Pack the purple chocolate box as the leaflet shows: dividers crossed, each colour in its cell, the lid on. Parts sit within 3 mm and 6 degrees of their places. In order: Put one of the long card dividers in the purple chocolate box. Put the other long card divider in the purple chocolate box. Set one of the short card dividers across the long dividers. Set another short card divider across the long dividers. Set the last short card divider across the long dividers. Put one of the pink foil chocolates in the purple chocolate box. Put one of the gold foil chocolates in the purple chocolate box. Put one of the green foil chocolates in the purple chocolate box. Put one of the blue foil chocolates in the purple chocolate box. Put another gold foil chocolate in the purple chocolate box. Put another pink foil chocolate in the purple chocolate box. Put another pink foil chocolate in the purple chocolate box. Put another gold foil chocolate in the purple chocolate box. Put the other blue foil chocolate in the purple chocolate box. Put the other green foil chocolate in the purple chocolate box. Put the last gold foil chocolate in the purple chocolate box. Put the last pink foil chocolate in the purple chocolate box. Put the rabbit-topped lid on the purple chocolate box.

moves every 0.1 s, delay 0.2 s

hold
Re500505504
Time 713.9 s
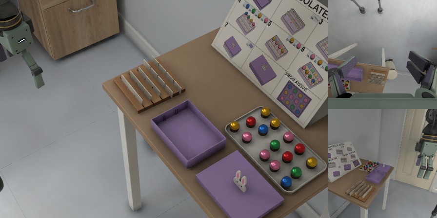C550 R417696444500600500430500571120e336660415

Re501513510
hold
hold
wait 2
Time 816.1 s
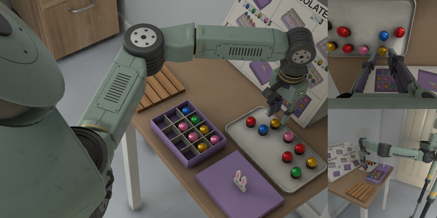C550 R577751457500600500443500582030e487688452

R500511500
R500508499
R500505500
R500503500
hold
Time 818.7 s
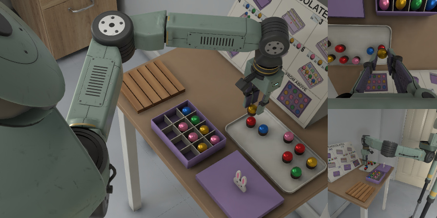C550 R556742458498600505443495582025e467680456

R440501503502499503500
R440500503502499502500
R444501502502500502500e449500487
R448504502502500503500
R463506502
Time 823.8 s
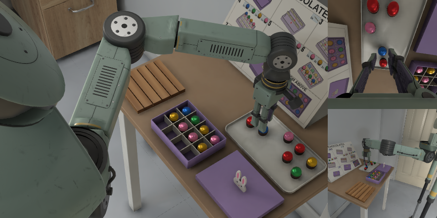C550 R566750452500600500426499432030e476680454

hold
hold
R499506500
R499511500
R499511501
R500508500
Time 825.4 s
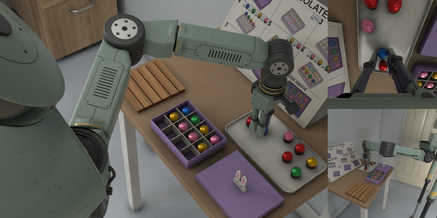C550 R565755452500600500427500432026e476683455

R500500500500500500496
R500500500500500500508
hold
hold
hold
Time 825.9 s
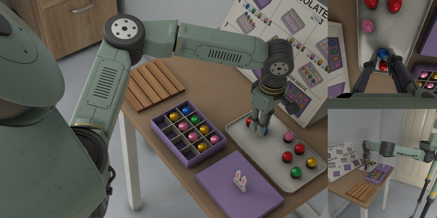C550 R565755452500600500427500432025e476683455

hold
R499491500500501500500
R497481499501505500500
R491473496501516499500
R483470492501528498500
R473477489501534498500
R466487486501535498500
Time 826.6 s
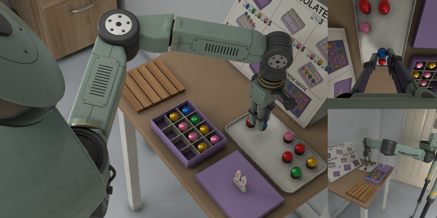C550 R562747451501600501416501445025e473679455

R463495484500536498500
R463499483499536498500
R462501483499537498500
R463501484499535498500
R462501483499536498500
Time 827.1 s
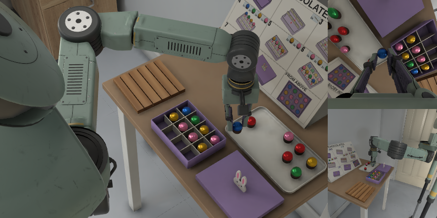C550 R544742443507600500401507508025e452678455

R463501483499535499500
R462502483498536499500
R463503484498535499500
R471505487498526499500
R480507491499516500500
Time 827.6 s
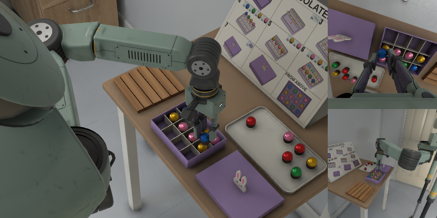C550 R523742435508599493427511568025e431684453

R490507495499507501500
R497506498
R500504500
R501503501
hold
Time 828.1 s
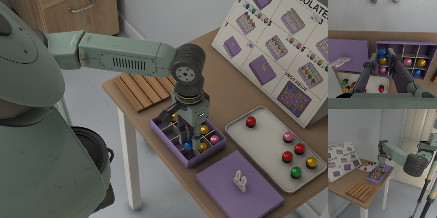C550 R516745431507599490443512581025e422689450

hold
hold
R500505499
R500510499
R500513500
R500513500
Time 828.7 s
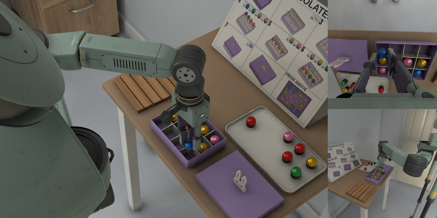C550 R516747431507599490443512581025e423689450

R500510500
R500505500
R500502500
R500501500500500499510
hold
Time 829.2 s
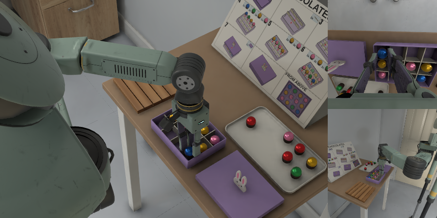C550 R516752431507599490443512581025e423692451

R500500500500500500500
hold
hold
R500500500500500500492
hold
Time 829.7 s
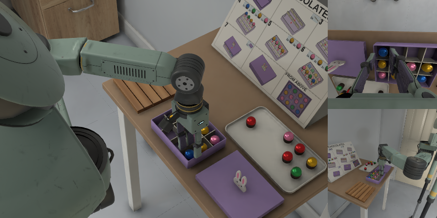C550 R516752431507599490443512581035e422692450

hold
hold
hold
R503492500500500500503
R508484499
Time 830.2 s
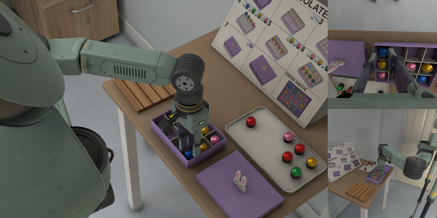C550 R516752431507599490443512581027e422692450

R525481496501500501500
R543484492502500502500
R556491489503500502500
R561497488503500502500
R563500488503500501500
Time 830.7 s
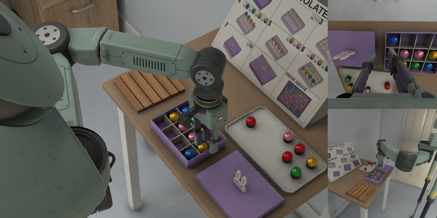C550 R529745429505600492443510581030e434687454

R562501488503500501500
R563500488503500501500
R563501488503500501500
R562503489502500501500
R556506490502500501500
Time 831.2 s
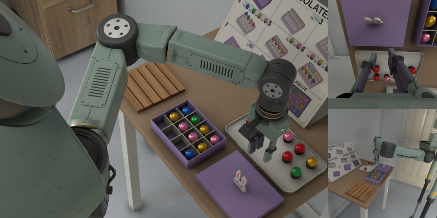C550 R563745422501600497442503582030e473683455

R539511493502500500500
R522513496
R508511500501500499500
R502507501
R500505501
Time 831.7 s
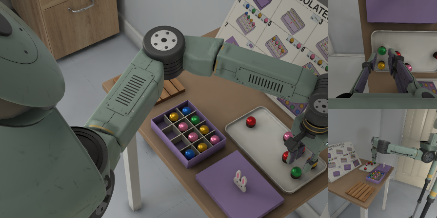C550 R584748417499600499443500582030e499685447

hold
hold
R500501500
hold
hold
R500505500
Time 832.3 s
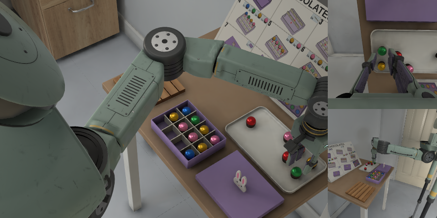C550 R584751417500600500443500582030e499686447

R501510499
R501511499
R500509500
hold
R500502500
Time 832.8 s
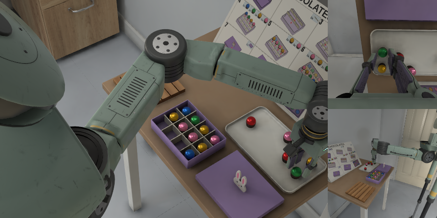C550 R584754417500600500443500582030e499688447

R500501500500500500494
hold
hold
hold
R500500500500500500497
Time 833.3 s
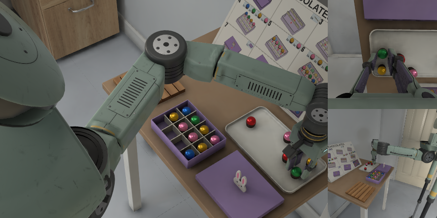C550 R584756417500600500443500582029e499688447

hold
R500500500500500500496
R500500500500500500508
hold
hold
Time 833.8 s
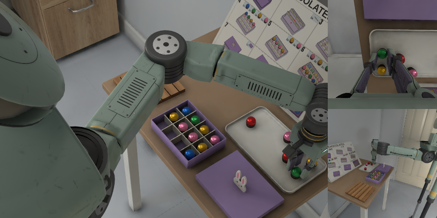C550 R584756417500600500443500582025e499688447

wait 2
R500491500
R497481501
R487472504
R475468507
R459477512
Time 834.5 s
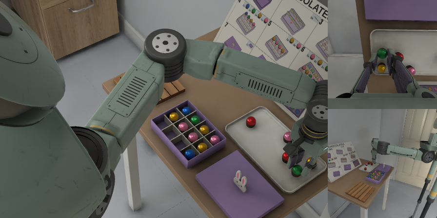C550 R584753417500600500443500582025e499686447

R446489515
R440497517
R439500517
R438501517
R439501517
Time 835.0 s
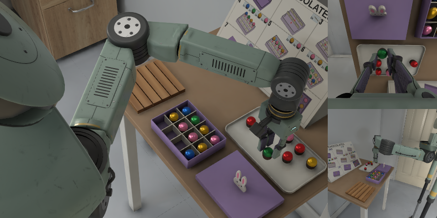C550 R562742424501600500443500582025e476680454

R438500518e435505497
R440500517
R440502517
R446503515
R460506511
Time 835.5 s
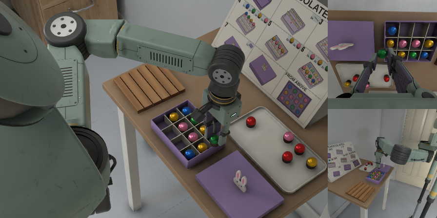C550 R529742434501600500443500582025e440682455

R475508507
R490508503
R497506501
R500504500
hold
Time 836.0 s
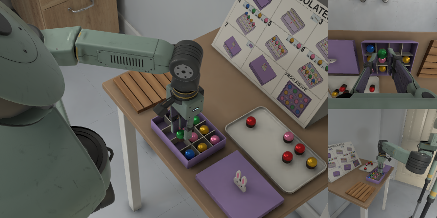C550 R511745439500600500443500582025e421685449

R500501500
hold
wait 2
R500506500
R500511499
R500514499
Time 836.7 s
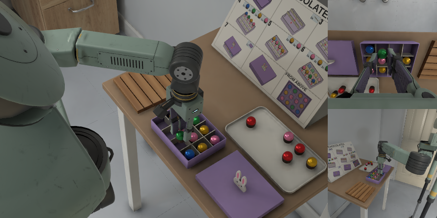C550 R511746439500600500443500582025e421685449

R500513500
R499510500
R500505500
R500502500
R500501500500500500510
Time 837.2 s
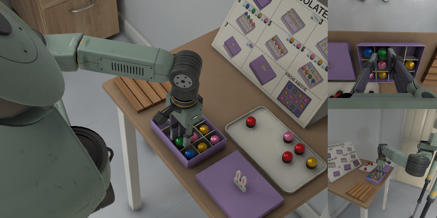C550 R510752439500600500443500582025e421688449

hold
hold
hold
hold
R500500500500500500492
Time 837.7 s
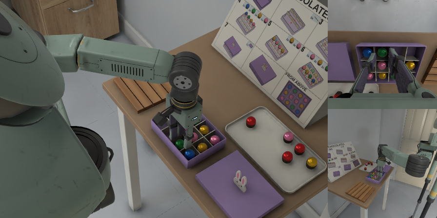C550 R510753439500600500443500582035e421689449

hold
hold
hold
hold
R502493499500500500504
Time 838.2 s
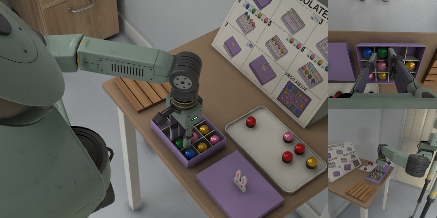C550 R510753439500600500443500582027e421689449

R506485499
R519480497
R534481495
R547489493
R555496492
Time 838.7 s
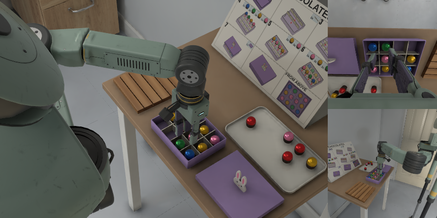C550 R514748438500600500443500582031e425686451

R558500492
R559500491
R558500491
R557500492
R559500491
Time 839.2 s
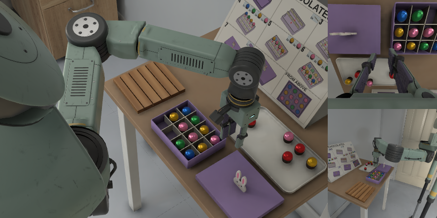C550 R546745433499600500443500582031e456683457

R558500491
R558501492
R557501492
R556503492
R549507493
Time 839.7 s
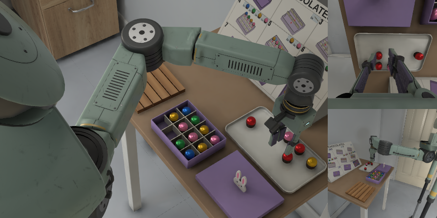C550 R577745428499600499443500582031e487684452

R534511496
R518512499
R507510501
R501507501
R500504500
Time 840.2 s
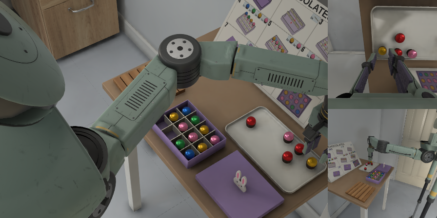C550 R596749424499600500443500582031e507687442

R500502500
R500501500
hold
hold
R500506500
R500511500
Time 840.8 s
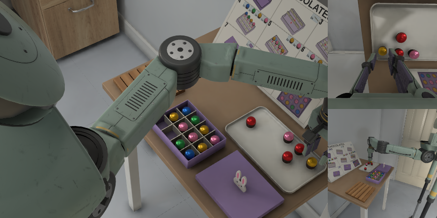C550 R596751424500600500443500582031e507688442

R500511500
R500508500
R500505500
hold
hold
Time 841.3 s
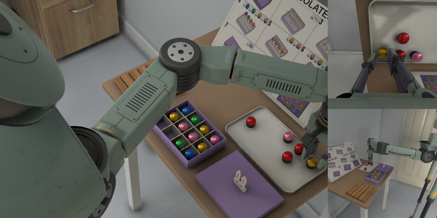C550 R596754424500600500443500582031e507690442

R500500500500500500493
hold
hold
hold
R500500500500500500497
